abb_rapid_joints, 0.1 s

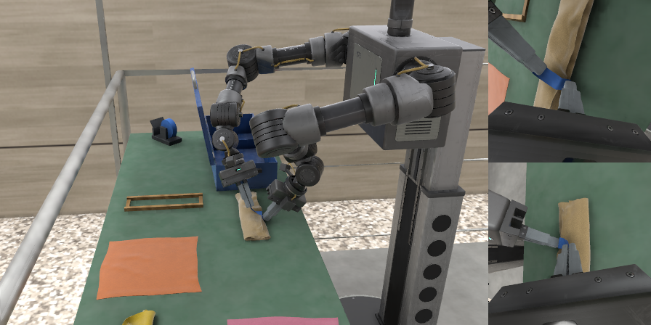R joints 84 13 -117 87 -36 21 72, 462 8 55, -29 51 -81, 96 17 -24, 1. L joints 78 1 -127 119 -63 -63 117, 409 31 20, 53 -24 -81, -85 -9 -52, 0. Torso joints 779. Base. Camera 642 1306 786, -11 -90 -41, -99 13 0
T_ROB_R: MoveAbsJ [83.5,13.1,-117.1,86.5,-35.6,20.7,71.6], vmax, fine, tool0;
T_ROB_R: g_MoveTo 1.4;
T_ROB_L: MoveAbsJ [78.4,0.8,-126.7,118.8,-62.8,-62.8,116.7], vmax, fine, tool0;
T_ROB_L: g_MoveTo 0.0;
Set_torso [778.6];
Set_base [0.0,0.0,0.0];

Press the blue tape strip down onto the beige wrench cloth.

T_ROB_R: MoveAbsJ [85.4,7.7,-118.8,80.6,-40.4,27.0,76.4], vmax, fine, tool0;
T_ROB_R: g_MoveTo 0.0;
